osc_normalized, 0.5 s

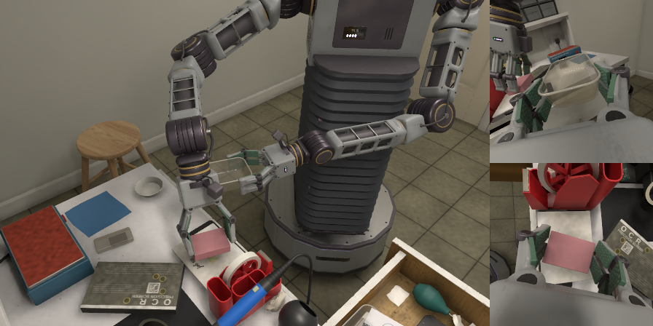R 749 -408 68, 41 20 -89, 43 -90 0, 79. L 532 -366 71, 41 -91 -11, -91 -41 0, 84. Camera 1258 -292 707, -77 -6 -64, -8 100 0

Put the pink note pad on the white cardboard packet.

[0.000, 0.001, -0.059, 0.000, 0.000, 0.000, -0.35, 0.000, -0.001, 0.000, 0.000, 0.000, 0.000, -0.44]
